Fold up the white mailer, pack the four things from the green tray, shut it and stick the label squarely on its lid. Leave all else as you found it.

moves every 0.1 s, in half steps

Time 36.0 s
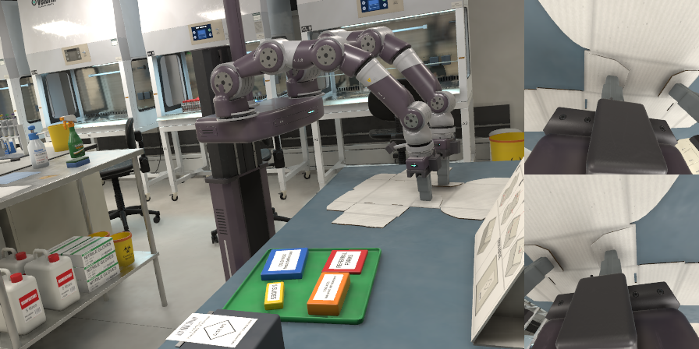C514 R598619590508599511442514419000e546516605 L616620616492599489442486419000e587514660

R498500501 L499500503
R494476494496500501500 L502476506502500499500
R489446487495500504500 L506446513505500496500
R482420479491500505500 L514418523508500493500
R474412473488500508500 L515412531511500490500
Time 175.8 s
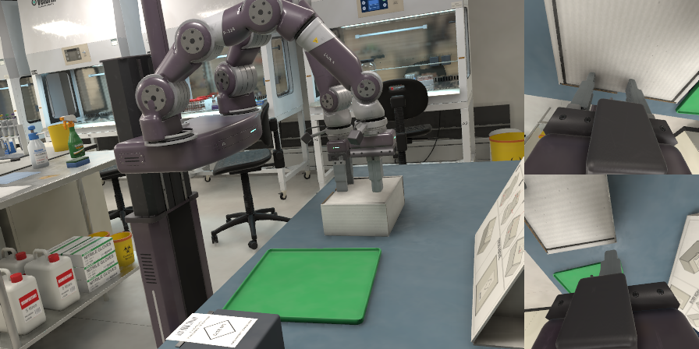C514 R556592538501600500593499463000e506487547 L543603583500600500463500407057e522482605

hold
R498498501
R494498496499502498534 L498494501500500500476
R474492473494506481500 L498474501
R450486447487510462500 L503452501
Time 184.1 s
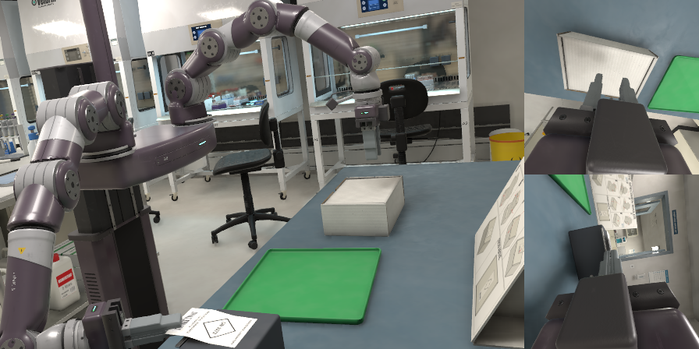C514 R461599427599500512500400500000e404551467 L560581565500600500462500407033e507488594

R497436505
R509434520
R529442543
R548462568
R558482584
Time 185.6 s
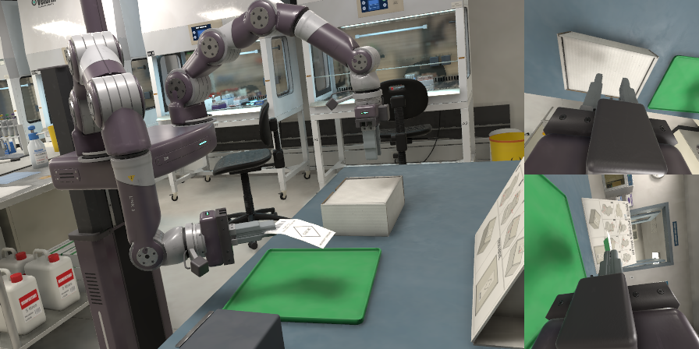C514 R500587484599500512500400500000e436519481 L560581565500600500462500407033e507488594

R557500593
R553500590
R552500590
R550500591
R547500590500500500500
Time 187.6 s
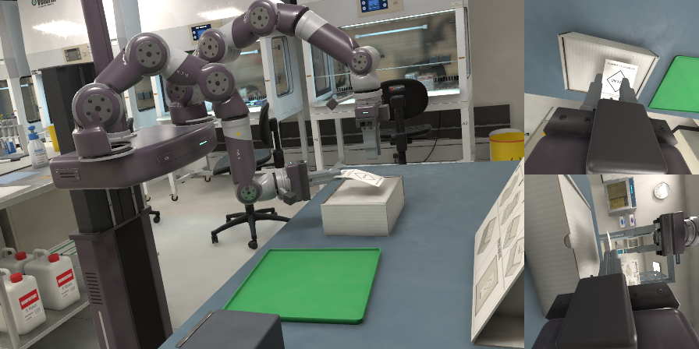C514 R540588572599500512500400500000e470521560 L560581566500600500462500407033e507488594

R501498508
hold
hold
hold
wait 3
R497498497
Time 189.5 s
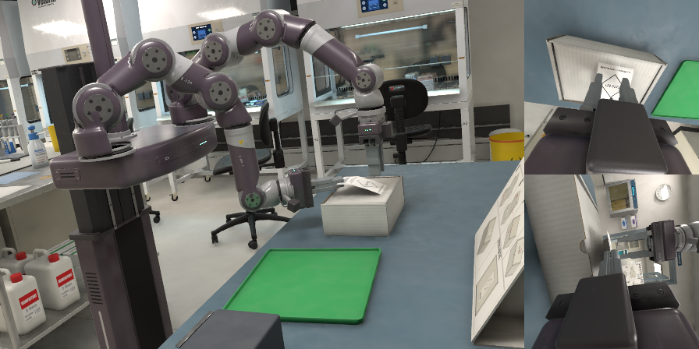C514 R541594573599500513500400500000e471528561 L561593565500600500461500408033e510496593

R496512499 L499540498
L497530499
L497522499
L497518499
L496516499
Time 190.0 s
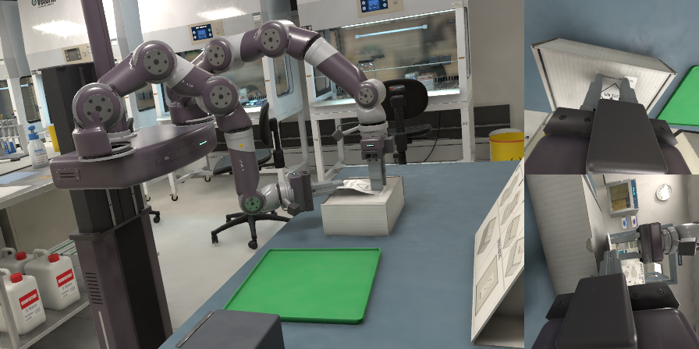C514 R541596573599500513500400500000e471529561 L561601565500600500461500408033e512502592

L498514501
hold
hold
R497498499500500500514
hold
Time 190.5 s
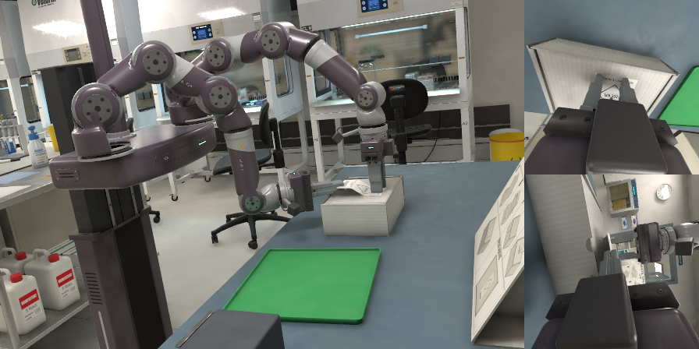C514 R541596573599500513500400500000e471529561 L561602565500600500461500408033e512503592

hold
hold
R496498501
R483498506
R470498510
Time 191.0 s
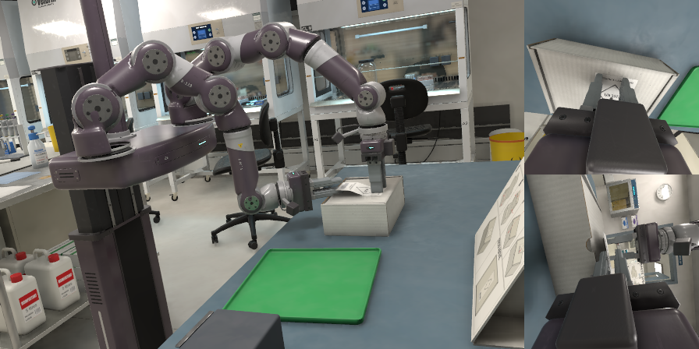C514 R539596574599500513500400500014e470529562 L561602565500600500461500408033e512503592

R461492496
R460484475
R462472445e508472461 Le502508499
R466466423
R465462410
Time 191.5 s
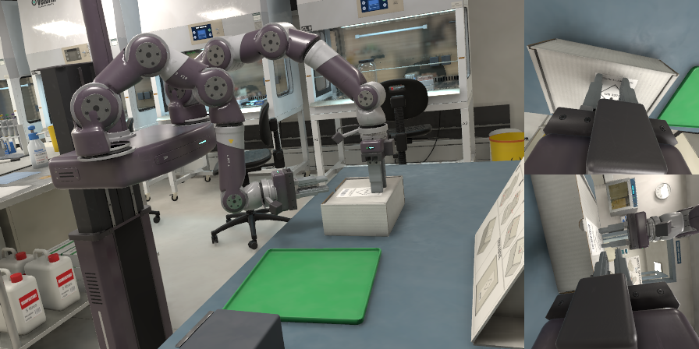C514 R530591565599501513501400500014e470523556 L561602565500600499461500408033e512503592

R465462408
R467462410
R467462410
R470464417
R472470429
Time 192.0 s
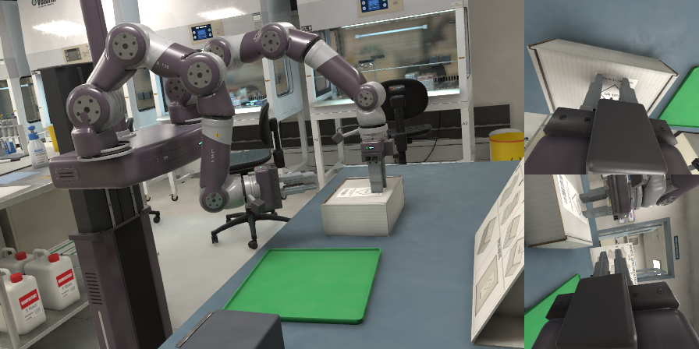C514 R521582542599501513501400500014e469514533 L561602565500600500461500408033e512503592

R483480457
hold
hold
hold
R500498500
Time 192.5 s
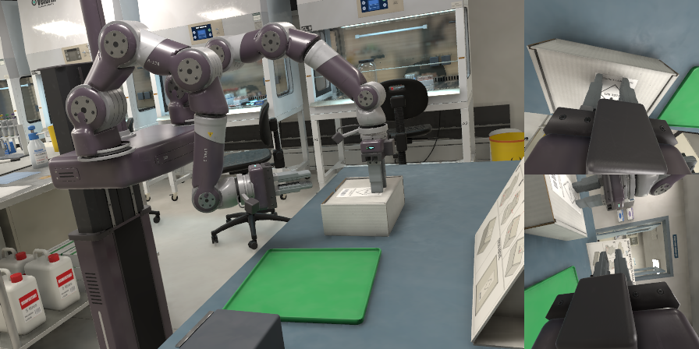C514 R520580536599500513500400500014e467512527 L561602565500600500461500408033e512503592

hold
R502500499
hold
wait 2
R500498500500500500540 L489494504
R500498500500500500540 L477484506
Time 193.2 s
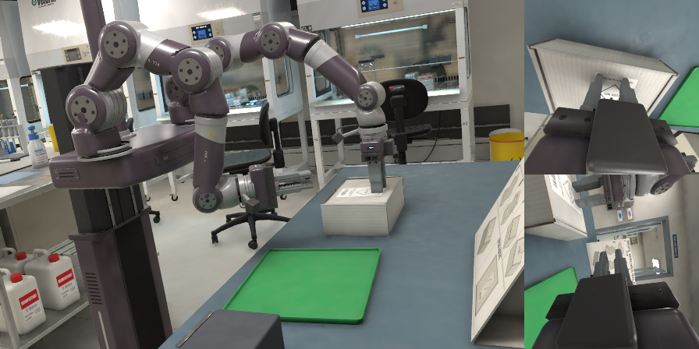C514 R520580536599500513500400500014e467512527 L561602565500600500461500408033e512502592

R498498501500500500540 L463482510
R494496502500500500540 L452490514
R496498501500500500532 L460502512
R498498501 L475510506
L491516503
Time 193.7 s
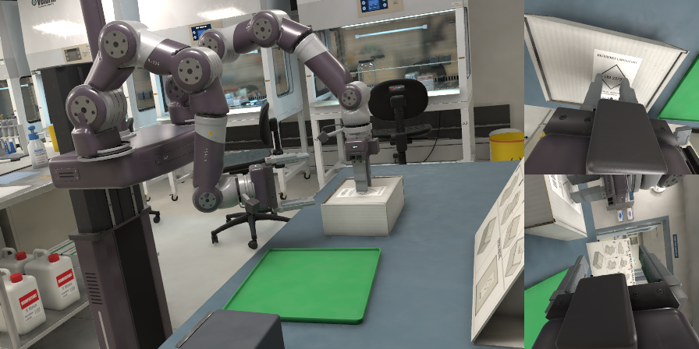C514 R520580536599500513500400500094e467512527 L552601567500600500461500408033e508495592

L496514501
L491496503
L482482508
L467480513
L456490519
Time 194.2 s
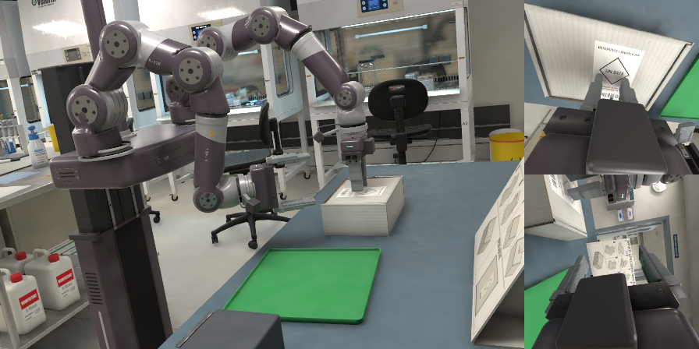C514 R520580536599500513500400500094e467512527 L549600569500600500461500408033e507492593

L461502515
L476510510
L489516504
L496514501
L498496501
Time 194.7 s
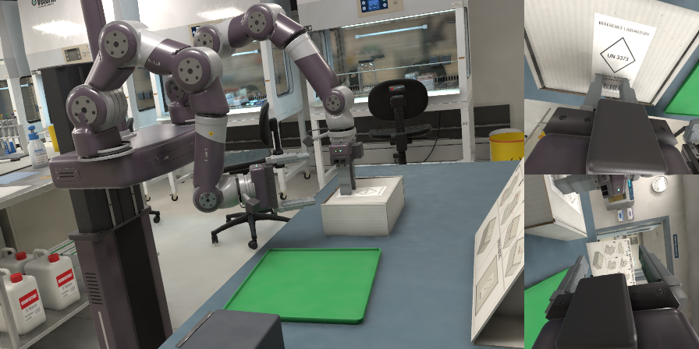C514 R520580536599500513500400500094e467512527 L543602571500600500461500408033e505490593

L498480501
L498470501
L498468501
L498478501
hold
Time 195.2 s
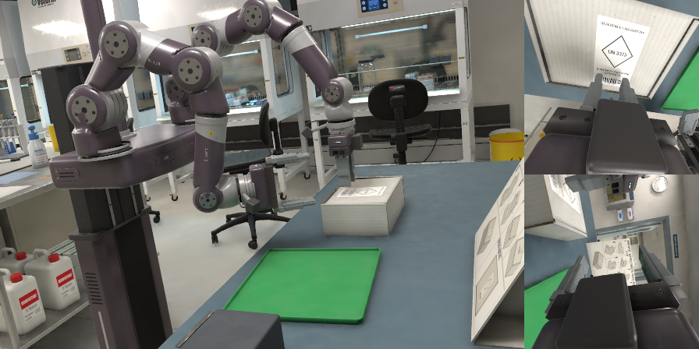C514 R520580536599500513500400500094e467512527 L543597571500600500461500408033e504486594

hold
hold
hold
hold
R496498501 L496498501
R494498502
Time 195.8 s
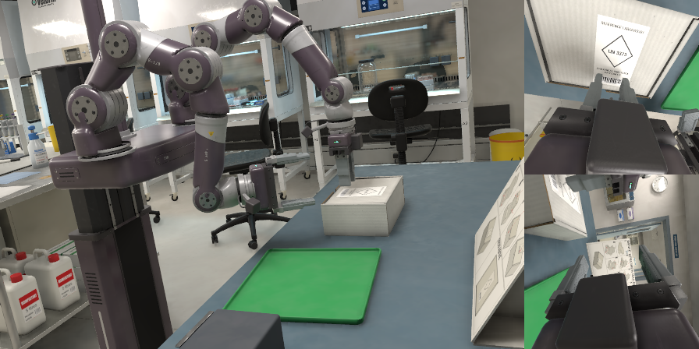C514 R520580536599500513500400500094e467512527 L543597571500600500461500408033e504486594

hold
hold
hold
L501474510500500500540
L506450525500500500540
L519448557500500500540
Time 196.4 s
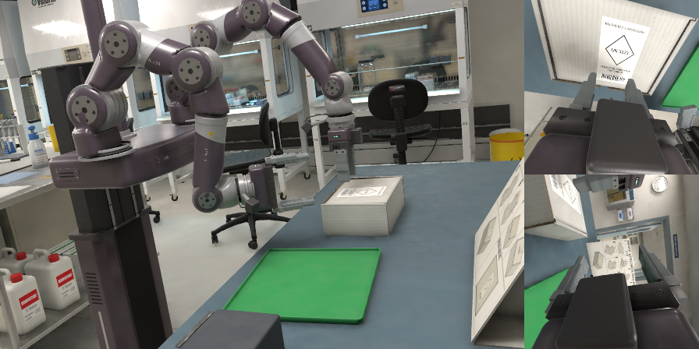C514 R520580536599500513500400500094e467512527 L544592573500600500461500408069e502483596

L529464585500500500525
L534476600
R501500502 L535478604
L536478602
L535476596
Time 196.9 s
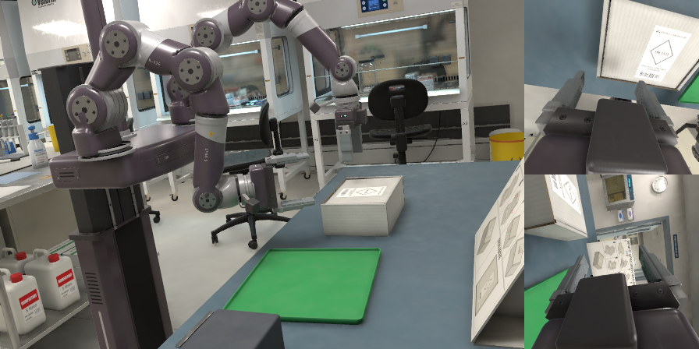C514 R520580536599500513500400500094e467512527 L553585598500600499461499408094e505478611

L528480583
L521486563
L512492536
L503496514
hold
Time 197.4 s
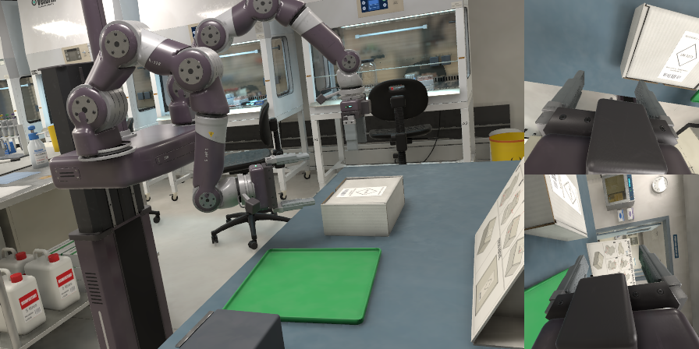C514 R520580536599500513500400500094e467512527 L558582611500600499461499408094e506478619

hold
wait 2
L497498499
hold
hold
L497496499
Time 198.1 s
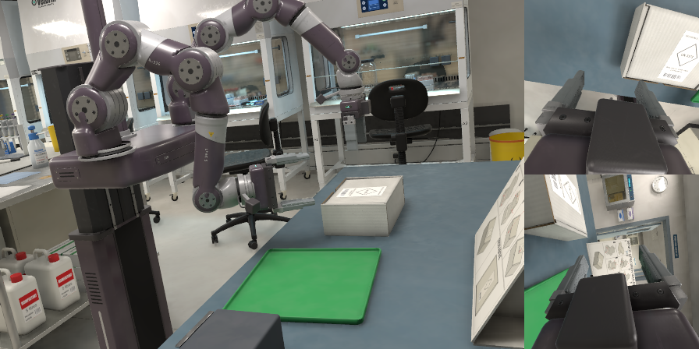C514 R520580536599500513500400500094e467512527 L558582611500600500461500408094e506478619

hold
L497498499
hold
hold
hold
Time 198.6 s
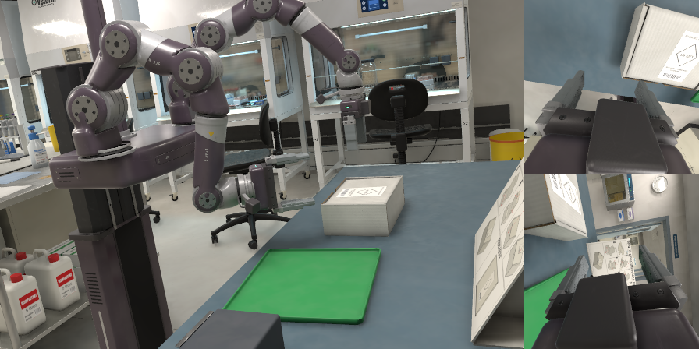C514 R520580536599500513500400500094e467512527 L558582611500600500461500408094e506478619

hold
hold
hold
hold
hold
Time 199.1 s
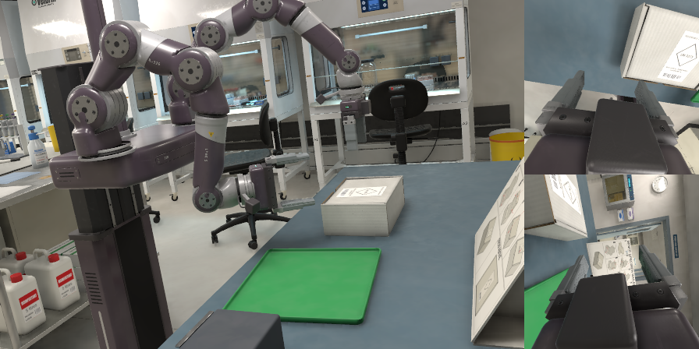C514 R520580536599500513500400500094e467512527 L558582611500600500461500408094e506478619

done
